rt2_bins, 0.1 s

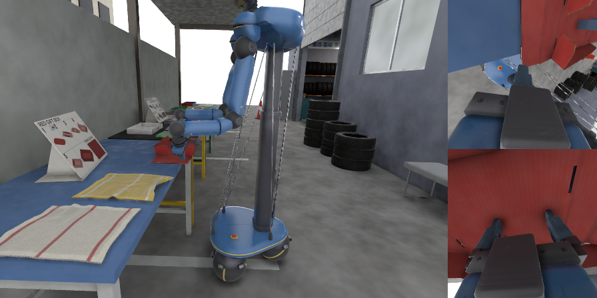R 460 -75 815, 1 0 -100, 2 -100 0, 94. L 394 275 849, -1 -61 -80, -21 -78 59, 0. Base. Camera 195 1505 1232, -2 -97 -26, -100 1 3

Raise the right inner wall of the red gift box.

0 128 128 128 128 128 128 0 124 129 126 127 131 137 255 128 128 128
